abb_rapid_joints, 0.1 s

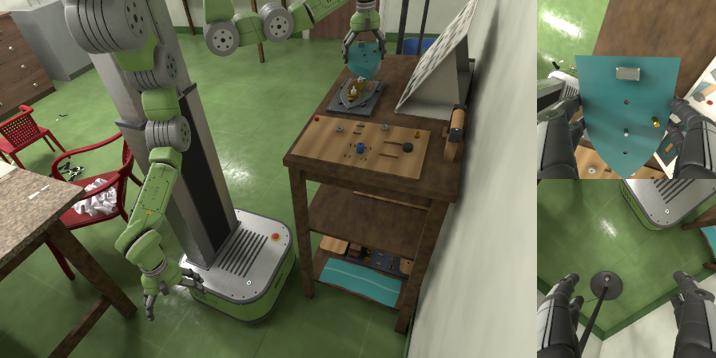R joints 68 -34 38 79 149 100 29, 175 -429 690, 0 0 -100, 60 80 0, 126, tips 18 -74 147, 18 74 147, -18 74 147, -18 -74 147. L joints 41 -11 89 33 123 144 -74, 413 486 980, 0 1 -100, 92 40 1, 107, tips 19 62 148, 18 -61 148, -18 -60 148, -18 60 148. Torso joints 732. Base. Camera 692 -651 1483, -42 61 -67, 88 45 -14
T_ROB_R: MoveAbsJ [67.8,-34.3,37.9,79.3,149.2,99.9,28.6], vmax, fine, tool0;
T_ROB_R: g_MoveTo 126.1;
T_ROB_R: Set_thumb [18.4,-73.9,146.7];
T_ROB_R: Set_index [18.4,73.7,146.7];
T_ROB_R: Set_middle [-18.4,73.7,146.7];
T_ROB_R: Set_ring [-18.4,-73.7,146.7];
T_ROB_L: MoveAbsJ [40.7,-11.4,89.5,33.4,122.7,143.8,-74.1], vmax, fine, tool0;
T_ROB_L: g_MoveTo 107.2;
T_ROB_L: Set_thumb [18.6,61.7,147.6];
T_ROB_L: Set_index [18.4,-61.5,147.9];
T_ROB_L: Set_middle [-18.4,-60.1,147.6];
T_ROB_L: Set_ring [-18.4,60.4,147.6];
Set_torso [732.2];
Set_base [0.0,0.0,0.0];

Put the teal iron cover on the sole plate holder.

T_ROB_R: MoveAbsJ [67.8,-35.6,40.9,76.8,149.8,98.7,29.1], vmax, fine, tool0;
T_ROB_R: Set_thumb [18.4,-73.8,146.7];
T_ROB_R: Set_index [18.4,73.6,146.7];
T_ROB_R: Set_middle [-18.4,73.6,146.7];
T_ROB_R: Set_ring [-18.4,-73.6,146.7];
T_ROB_L: MoveAbsJ [35.9,-18.3,88.6,42.2,120.5,147.0,-89.6], vmax, fine, tool0;
T_ROB_L: g_MoveTo 92.8;
T_ROB_L: Set_thumb [18.5,24.7,147.1];
T_ROB_L: Set_index [18.4,-6.3,143.0];
T_ROB_L: Set_middle [-18.4,-5.5,142.0];
T_ROB_L: Set_ring [-18.4,6.4,142.3];
Set_torso [733.4];
